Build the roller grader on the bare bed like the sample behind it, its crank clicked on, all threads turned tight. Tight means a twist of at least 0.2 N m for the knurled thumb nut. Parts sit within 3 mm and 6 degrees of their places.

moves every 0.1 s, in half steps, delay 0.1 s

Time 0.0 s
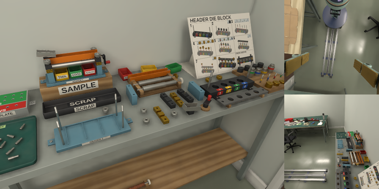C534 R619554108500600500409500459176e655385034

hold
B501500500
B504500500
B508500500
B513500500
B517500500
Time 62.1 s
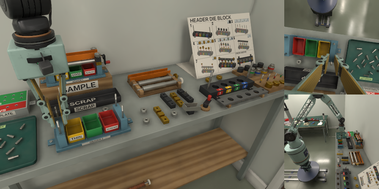C534 R437599366500600500409500459021e489424311

R500502500500500500510
R500502500500500500508
hold
hold
hold
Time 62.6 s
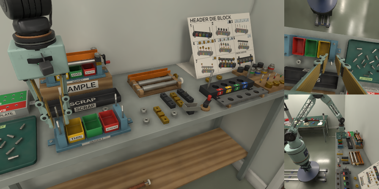C534 R438599366500600500409500459030e489424311

hold
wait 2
R500470500
R500436500
R503406500
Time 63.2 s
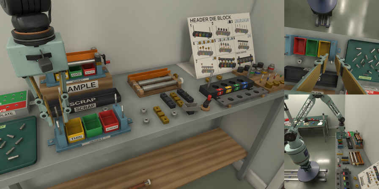C534 R437595366500600500409500459029e490422310

R506398502
R523408506
R544430512
R571470523
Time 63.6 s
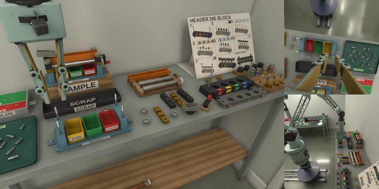C534 R441575367499600501409500459029e499411303

R592500529498502499500
R604524533
R609534533
R611540534500502497500
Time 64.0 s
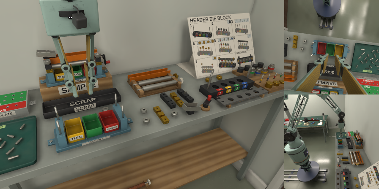C534 R461575373499600500408499460029e510407305

R611542534
R609540533
R609540533502502497500
R608540534
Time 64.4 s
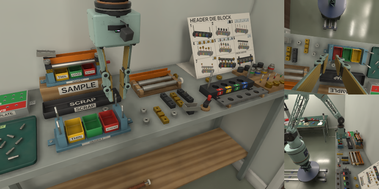C534 R485584381499600500408499461029e521408314

R608540531501502496500
R603538530
R592534529501502496500
R578528523
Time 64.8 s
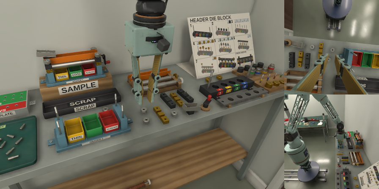C534 R508593388499600499408499462029e532411324

R562524518
R543516513
R527510508
R510504503501502498500
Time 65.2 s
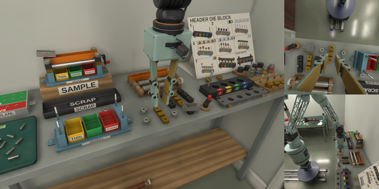C534 R520597392499600499407499462029e539414329

hold
R500500500501500498500
hold
R500504500
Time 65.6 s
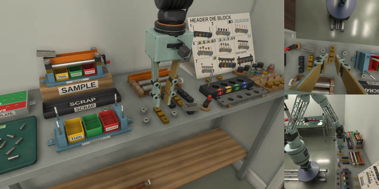C534 R521598392500600500407500463029e540414330

R499520502
R499540502
R499550502
R498546499
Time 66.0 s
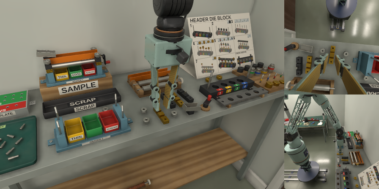C534 R521604392500600500407500463029e539417333

R500534500
R500524500
R500510500
hold
